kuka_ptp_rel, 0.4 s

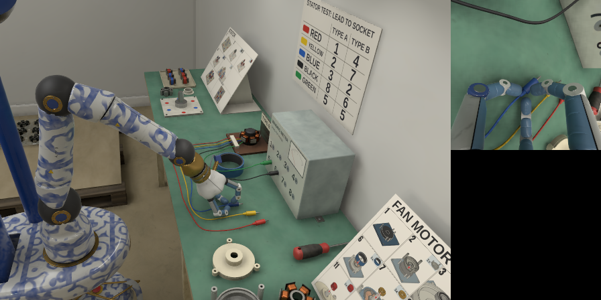R joints -9 5 -18 123 12 19 46, 541 -62 787, 57 -5 -82, 34 -90 28, 16, tips 0 -16 133, 14 8 133, -14 8 132. Torso joints 266. Base. Camera 282 -843 1539, 24 80 -56, 96 -26 4

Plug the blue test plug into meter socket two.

PTP_REL {A1 0.00, A2 0.05, A3 0.00, A4 -0.05, A5 0.02, A6 0.02, A7 -0.01}
GRIP(8.7)
SET_thumb({thumb_x 0.0, thumb_y -0.1, thumb_z 0.1})
SET_index({index_x 1.0, index_y 0.8, index_z 0.1})
SET_middle({middle_x 4.8, middle_y -3.0, middle_z 0.1})
